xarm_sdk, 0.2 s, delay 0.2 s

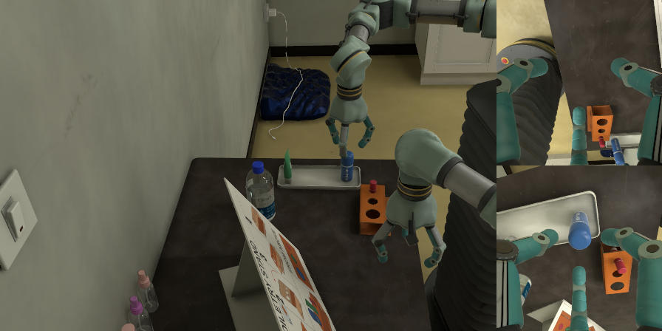R 494 -147 117, 0 0 -100, -59 81 0, 56, tips 0 -36 147, 32 18 146, -31 18 147. L 468 262 149, 0 0 -100, 98 21 0, 80, tips 0 49 147, 41 -24 146, -41 -24 147. Base. Camera 776 1026 978, -2 -80 -60, -99 8 -8
right.set_servo_cartesian([493.6, -147.0, 117.1, -179.9, 0.0, -144.1])
right.set_gripper_position(336)
right.move_thumb(0.0, -35.8, 146.5)
right.move_index(31.6, 18.4, 146.4)
right.move_middle(-31.2, 17.7, 146.6)
left.set_servo_cartesian([468.4, 261.7, 149.1, 179.9, 0.1, 102.3])
left.set_gripper_position(481)
left.move_thumb(0.0, 48.7, 146.5)
left.move_index(41.4, -24.3, 146.1)
left.move_middle(-41.4, -24.0, 146.6)
base.move(0.0, 0.0, 0.0)

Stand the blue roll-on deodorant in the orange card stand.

right.set_servo_cartesian([493.6, -146.1, 83.8, -179.9, 0.0, -144.2])
right.set_gripper_position(255)
right.move_thumb(0.0, -28.1, 146.5)
right.move_index(25.6, 15.4, 146.3)
right.move_middle(-25.0, 13.8, 146.6)
left.set_servo_cartesian([468.4, 261.4, 149.1, 180.0, 0.1, 102.3])
left.move_thumb(0.0, 48.4, 146.5)
left.move_index(41.7, -24.6, 146.2)
left.move_middle(-41.8, -24.1, 146.6)
